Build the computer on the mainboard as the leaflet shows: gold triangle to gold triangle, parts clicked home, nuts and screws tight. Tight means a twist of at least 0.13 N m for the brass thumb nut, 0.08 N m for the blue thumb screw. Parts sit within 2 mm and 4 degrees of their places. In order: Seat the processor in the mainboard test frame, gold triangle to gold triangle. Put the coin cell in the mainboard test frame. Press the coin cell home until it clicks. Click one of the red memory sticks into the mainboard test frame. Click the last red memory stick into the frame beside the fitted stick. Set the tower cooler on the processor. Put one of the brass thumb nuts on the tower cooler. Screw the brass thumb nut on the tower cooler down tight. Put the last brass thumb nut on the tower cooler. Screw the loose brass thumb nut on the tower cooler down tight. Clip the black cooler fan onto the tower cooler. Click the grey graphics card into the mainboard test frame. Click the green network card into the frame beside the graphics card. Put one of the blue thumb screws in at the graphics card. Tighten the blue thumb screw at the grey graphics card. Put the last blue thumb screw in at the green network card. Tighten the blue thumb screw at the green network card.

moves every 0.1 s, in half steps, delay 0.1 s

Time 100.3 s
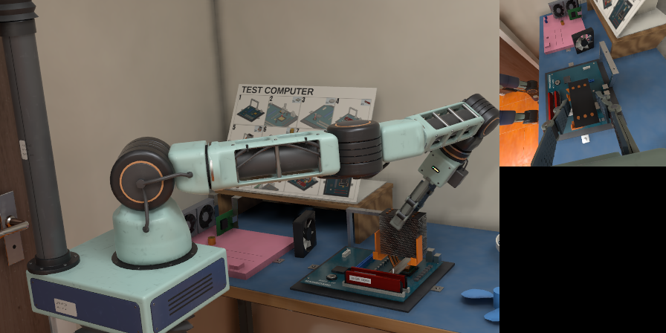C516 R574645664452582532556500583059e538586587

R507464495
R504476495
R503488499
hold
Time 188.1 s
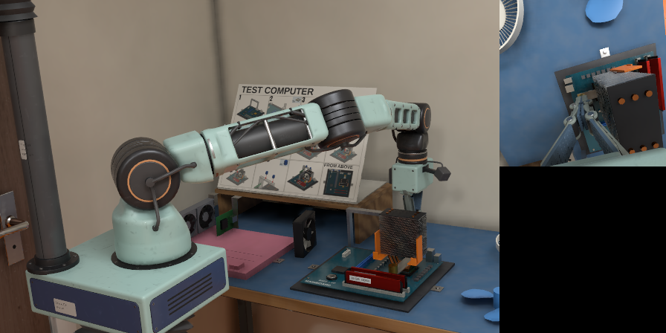C516 R579667677498600497429496429000e532579609

R502500501498548499500
R502496501500510500500
R500492500500476500500
R500492500502438501500
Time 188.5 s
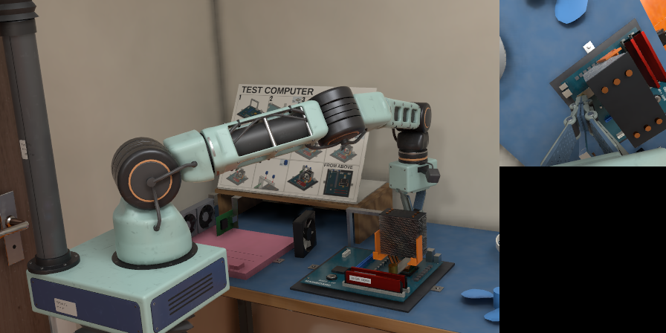C516 R580666677498600497422496437000e532578609

R500498500503410504500
R501502498503400504500
R500500500501398503500
R500498500501398503500
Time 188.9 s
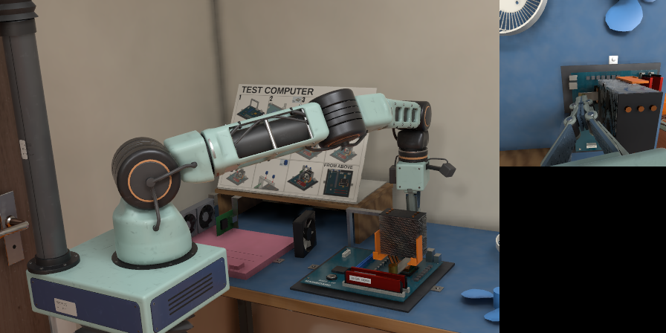C516 R580666677498600497483496402000e532579608

R500500500503396504500
R500502500503396504500
R500502500503396504500
R499500502503396504500e503514495
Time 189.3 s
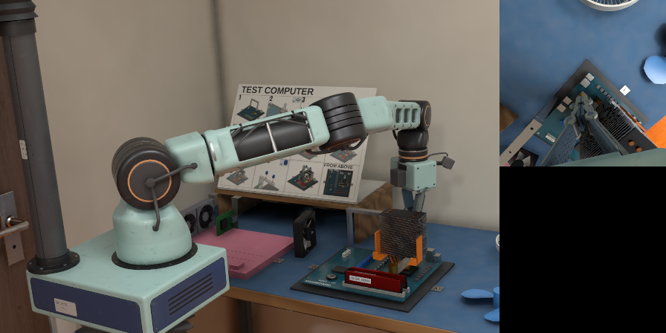C516 R580666677498600496558499419000e533581608

R500500500503398504500
R500500500503398504500
R500500500503398504500
R500500500503396504500
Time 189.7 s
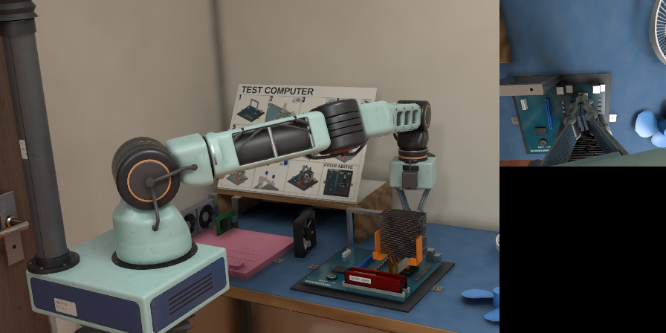C516 R579666677497600497599502483000e533583607

R501500498503396504500
R500500500504398502500
R500500500504398502500
R500500500501398503500
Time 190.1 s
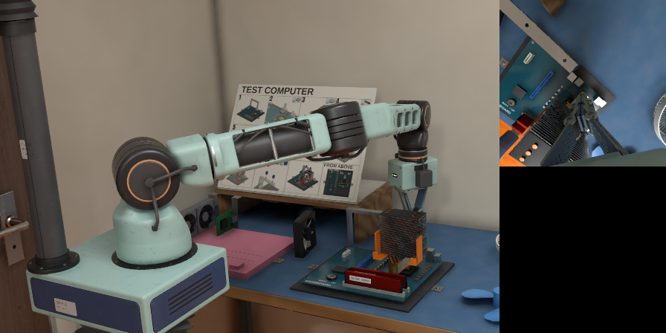C516 R580666677498600497582503558000e533583606

R500500500501398503500
R500500500503396504500
R501500498503396504500
R500502500503396504500
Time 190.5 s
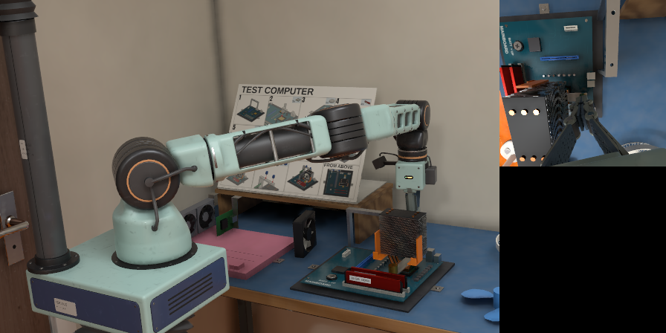C516 R580666677498600497517503599000e534584606

R499502502501398503500
R500500500501396503500
R500500500503400504500e503512499
R500506500501424503500
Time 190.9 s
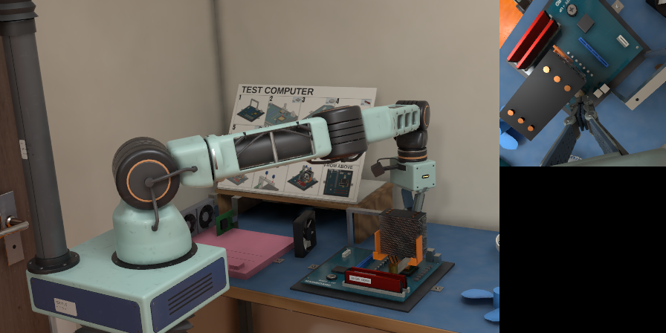C516 R580666677498600497443502582000e534586606

R500512500501452503500
R499510502500476500500
hold
R500504500500500500500
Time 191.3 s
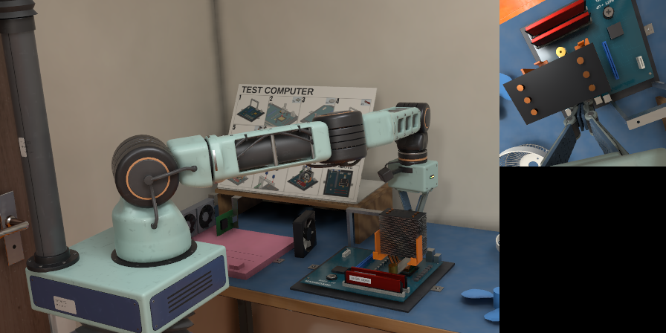C516 R580667677498600496426501567000e534587606

hold
R500504500500504500500
R500506500500518500500
R500508500498536499500
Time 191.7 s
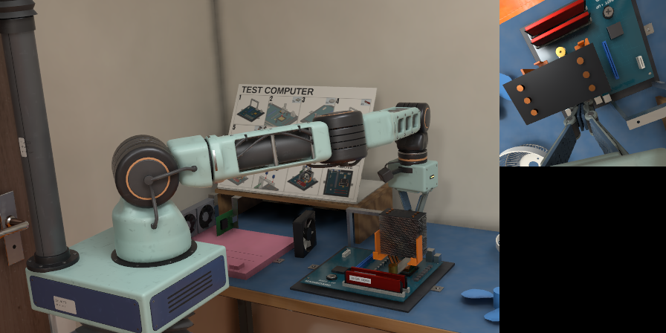C516 R580667677498600497429501571000e534587606

R500508500498566499500
R500508500497592496500
R500508500497604496500
R500508500497606496500
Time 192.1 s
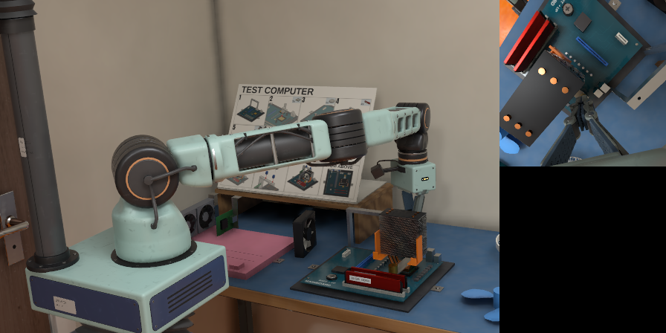C516 R579667677498600497482503598000e534586606

R502508501496604498500
R501508503496606498500
R501508503497606496500
R500508500498606495500
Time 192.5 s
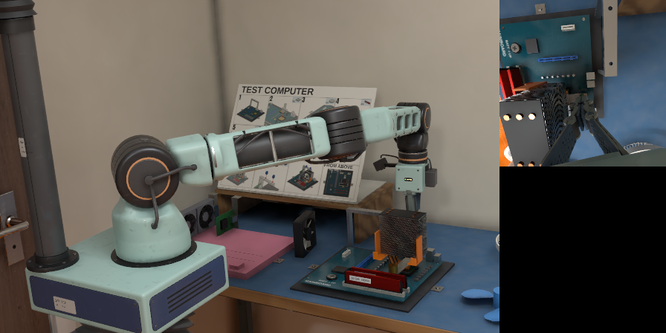C516 R579667677498600496557504582000e533585607

R500508500497606496500e501506498
R502508501499606497500
R502508501497606496500
R502508501497606496500
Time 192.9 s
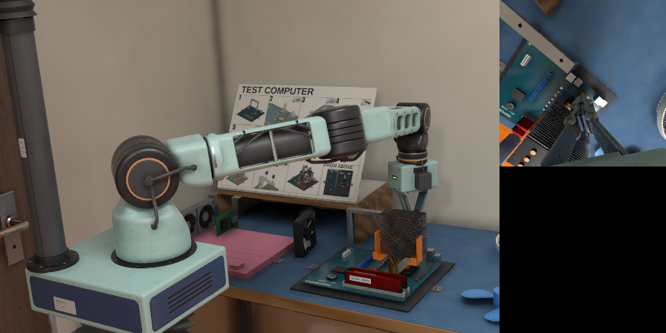C516 R579667677498600497598503519000e533585607

R502508501497608496500
R502508501497606496500
R502508501497606496500
R502508501497606496500
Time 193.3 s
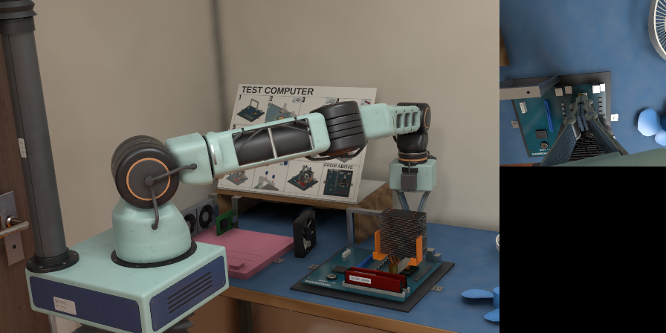C516 R579667677498600496583500444000e533583608

R502506501497606496500
R502506501497608496500
R502508501497608496500
R502508501497606496500
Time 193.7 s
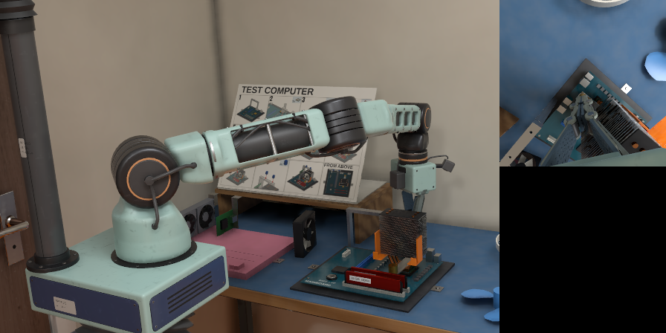C516 R579667677497600497518497402000e533581608

R502508501497606496500e500500500
R502506501497606496500e501500503
R502506501497606496500
R502506501497602496500
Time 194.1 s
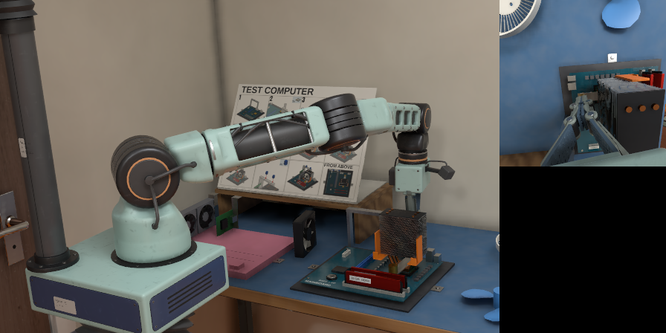C516 R579667677498600497443496418000e533580608

R502504501497578496500
R502500501498548499500
R500496500500510500500
R500492500500476500500
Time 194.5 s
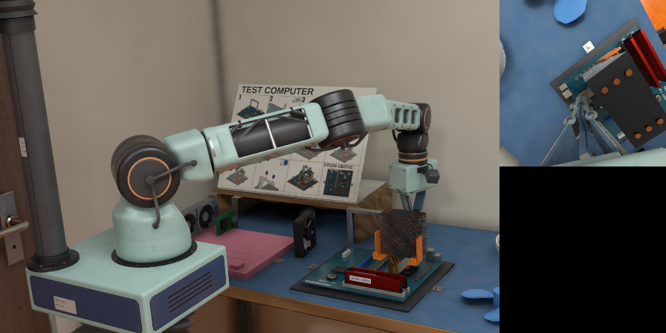C516 R580667677498600497418496443000e532579609

R500492500502438501500
R500498500501410503500
R501502498501400503500
R500500500503396504500
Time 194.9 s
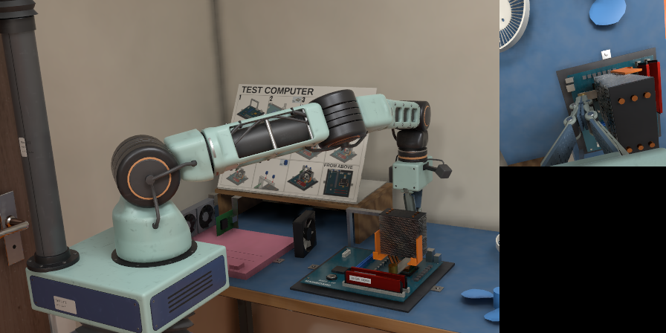C516 R580666677498600496464496407000e533579608

R500500500503396504500
R500500500503396504500
R499500502503398504500
R500500500503396504500e503516495
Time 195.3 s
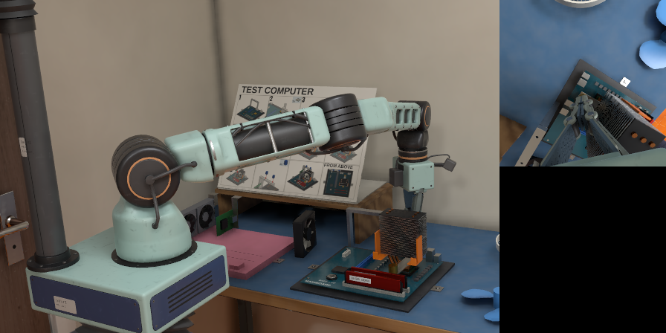C516 R580666677498600497541498409000e533581608

R500500500501396503500
R500500500501398503500
R500500500503396504500
R501500498503396504500
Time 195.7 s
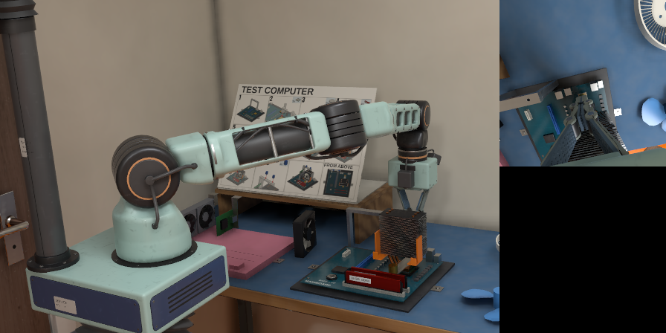C516 R579666677498600496593501464000e533583607

R501500498503396504500
R500500500503396504500
R500502500503398504500
R500502500503396504500
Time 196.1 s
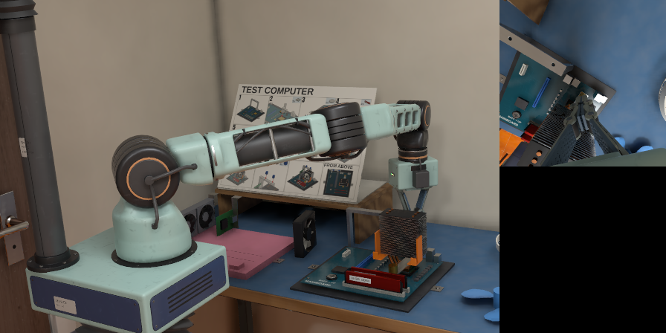C516 R580666677498600497592503540000e533584607

R500500500503396504500
R500498500503396504500
R500500500503396504500
R500500500501396503500
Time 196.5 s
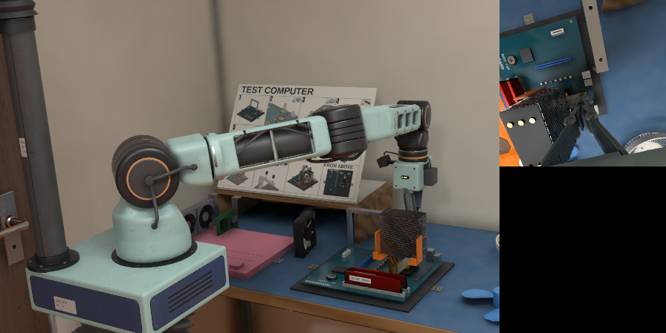C516 R580666677498600497535504593000e533585606

R500500500501398503500
R499500502503396504500
R500500500503396504500
R500502500503400504500
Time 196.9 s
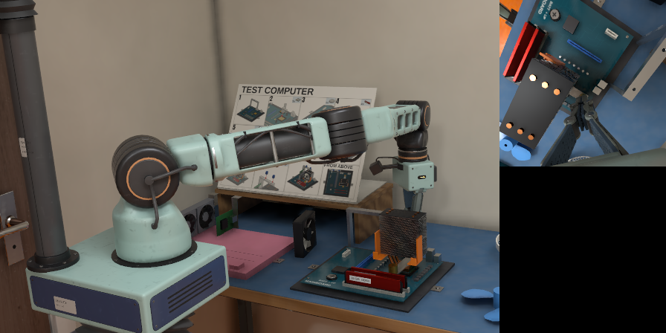C516 R580666677498600496459502591000e534585606

R500508500501424503500
R500512500502452501500e503514499
R500510500500476500500
R501504498500494500500
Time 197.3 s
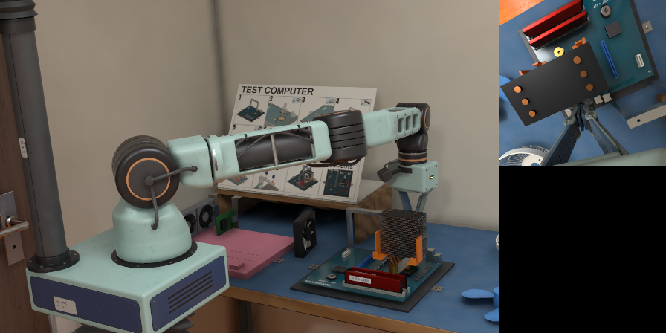C516 R580667677498600497426501567000e534587606

hold
hold
R500506500498516499500
R500506500498536499500
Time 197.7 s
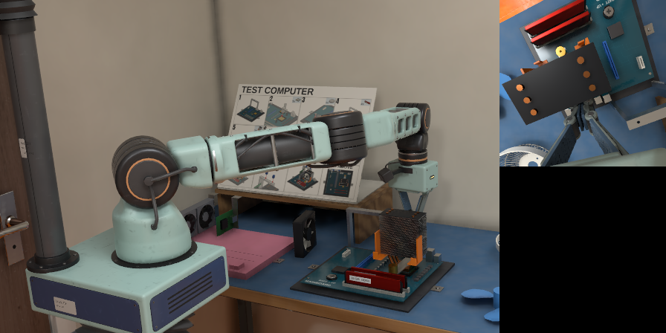C516 R580667677498600497429501570000e534587606

R500508500498564499500
R500508500499586497500
R500508500497596496500
R501508498496598498500
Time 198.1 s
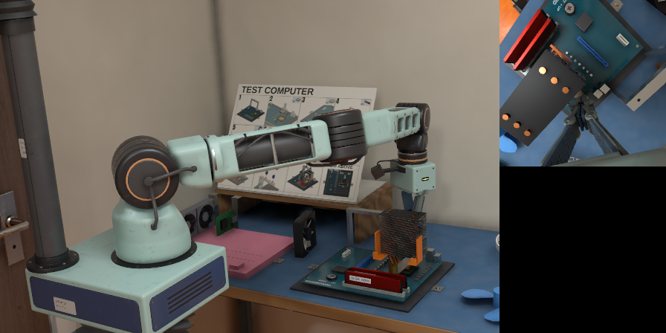C516 R579667677498600497477502597000e534586606

R503508499496600498500
R503508499497600496500
R501508498497600496500e502506496
R502508496497600496500
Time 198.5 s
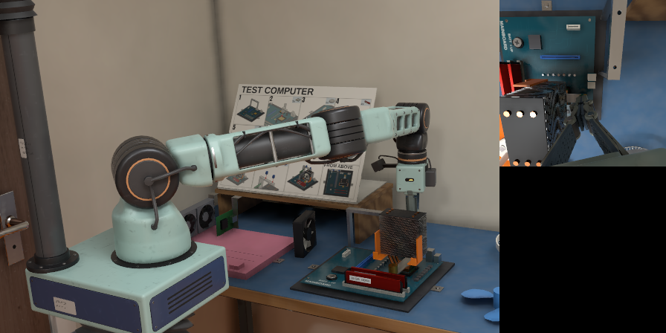C516 R579667677498600497548504587000e534586607

R501508498496598498500
R501508498496598498500
R503508499497600496500
R503508499497596496500
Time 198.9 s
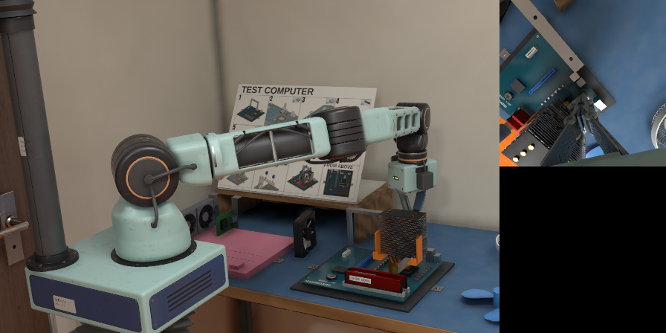C516 R579667677498600497594503533000e533585607

R503504499497574496500
R503500499498548499500
R503496499498526499500
R501490498500510500525
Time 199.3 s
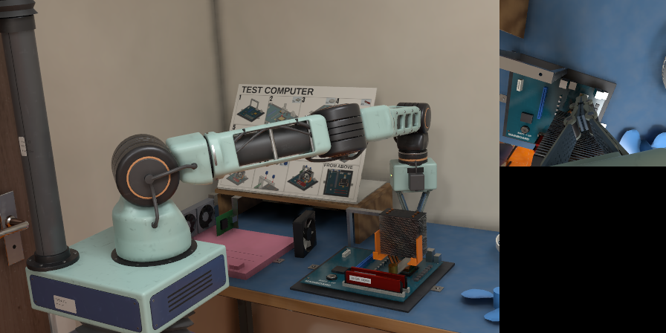C516 R580667677497600496600502494000e533584607

hold
R500496500
hold
hold
